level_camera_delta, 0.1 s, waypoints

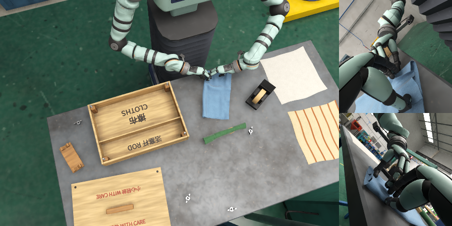R 202 1220 591, 59 79 -20, 75 -62 -24, 7, tips 13 29 104, 17 47 105, 3 50 105. L 253 1221 604, -33 94 -6, 92 34 18, 47, tips 14 -8 101, 18 -70 106, 3 -66 105. Base. Camera 2091, 1 95 31, 100 -1 0

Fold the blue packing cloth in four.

R501503499500500500503t500500500i500508501m500500500 L499505502500501501517t499513500i500500500m502489501 B500500500
